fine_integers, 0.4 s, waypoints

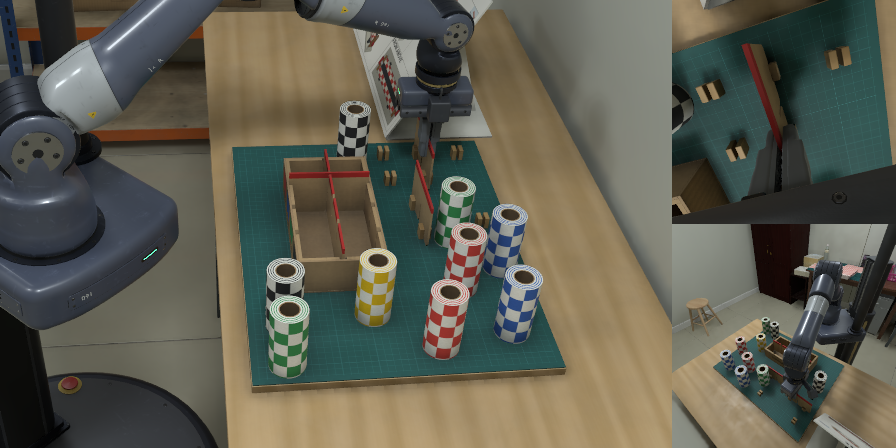R 371 518 932, 0 0 -100, 71 71 0, 2. Base. Camera 1031 -662 1861, -44 63 -63, 79 61 6
37056,51794,93152,-11975,-28997,-12,213,0,0,0

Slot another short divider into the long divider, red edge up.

36698,49757,102788,-13953,-28045,-140,11,-1,4,2
